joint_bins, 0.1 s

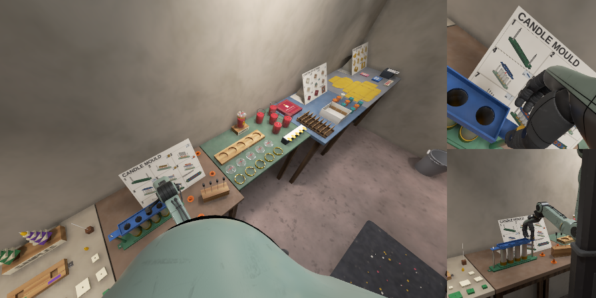R joints -26 -2 109 1 -71 -2, 504 235 170, 0 0 -100, 88 47 0, 46, tips 21 21 149, 31 86 151, 8 86 150, -13 48 79. Torso joints 825. Base. Camera 104 -12 999, 62 -11 -78, -17 -99 0

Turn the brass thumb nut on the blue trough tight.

129 132 124 128 128 127 92 127 129 128 128 128 128 128 128 128 128 128 128 128 128 128 128
